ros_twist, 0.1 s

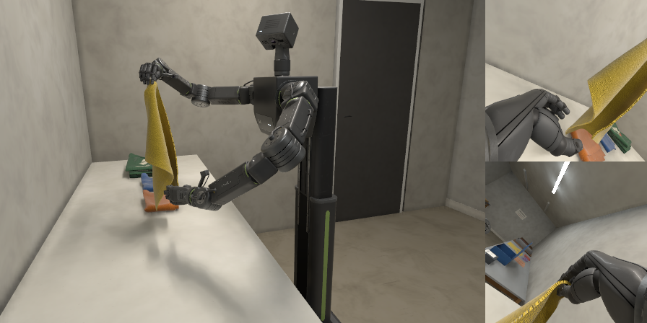R 554 -57 1362, 24 67 -70, 11 70 71, 0, tips 12 33 104, 18 44 106, 3 41 106, -11 38 102, -23 40 92. L 490 105 996, -13 -98 -14, -99 13 0, 44, tips 13 -11 105, 18 -67 105, 3 -68 105, -10 -68 102, -23 -69 92. Base. Camera 589 1270 1372, -27 -93 -24, -96 28 -2

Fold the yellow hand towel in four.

right_twist: {linear: {x: 0.000, y: 0.000, z: 0.000}, angular: {x: 0.01, y: 0.03, z: 0.15}}
right_gripper: {position: 0.000}
right_thumb: {thumb_x: 0.000, thumb_y: 0.000, thumb_z: 0.000}
right_index: {index_x: 0.000, index_y: 0.000, index_z: 0.000}
right_middle: {middle_x: 0.000, middle_y: 0.000, middle_z: 0.000}
right_ring: {ring_x: 0.000, ring_y: 0.000, ring_z: 0.000}
right_little: {little_x: 0.000, little_y: 0.000, little_z: 0.000}
left_twist: {linear: {x: -0.003, y: -0.035, z: -0.006}, angular: {x: 0.00, y: 0.00, z: 0.00}}
left_gripper: {position: 0.043}
left_thumb: {thumb_x: 0.000, thumb_y: 0.000, thumb_z: 0.000}
left_index: {index_x: 0.000, index_y: 0.000, index_z: 0.000}
left_middle: {middle_x: 0.000, middle_y: 0.000, middle_z: 0.000}
left_ring: {ring_x: 0.000, ring_y: 0.000, ring_z: 0.000}
left_little: {little_x: 0.000, little_y: 0.000, little_z: 0.000}
cmd_vel: {linear: {x: 0.000, y: 0.000}, angular: {z: 0.00}}
